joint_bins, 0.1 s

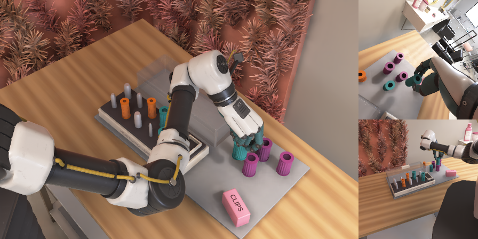R joints 12 45 82 9 -111 108, 333 -618 970, -1 0 -100, -55 -84 0, 23, tips 14 28 124, 24 65 126, 6 66 125, -10 40 58, -21 40 53. Torso joints 453. Base. Camera -393 -492 1875, 66 3 -75, 5 -100 1

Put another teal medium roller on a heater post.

141 116 121 112 129 115 22 128 128 128 128 128 128 128 128 128 128 128 128 128 128 128 128 128 128 128
